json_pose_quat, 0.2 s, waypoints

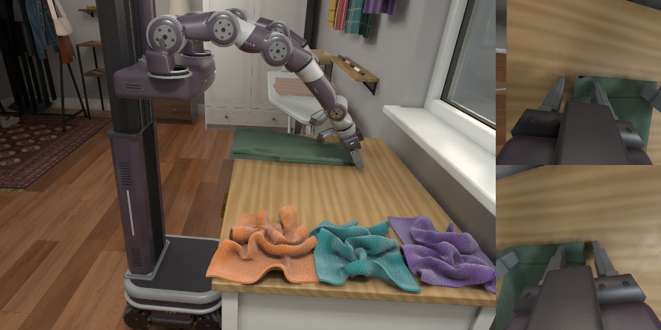R 681 -77 184, 46 17 -87, 13 -98 -12, 52. L 672 102 182, 46 -13 -88, -6 -99 12, 52. Base. Camera 371 -1208 680, -6 90 -43, 100 8 3
{"right": {"position": [0.681, -0.077, 0.184], "rotation": [0.075, -0.966, -0.047, -0.242], "gripper": 0.052}, "left": {"position": [0.672, 0.102, 0.182], "rotation": [0.064, 0.969, -0.013, 0.238], "gripper": 0.052}, "base": [0.000, 0.000, 0.000]}

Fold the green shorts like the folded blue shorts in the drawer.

{"right": {"position": [0.682, -0.077, 0.183]}, "left": {"position": [0.671, 0.101, 0.181]}}
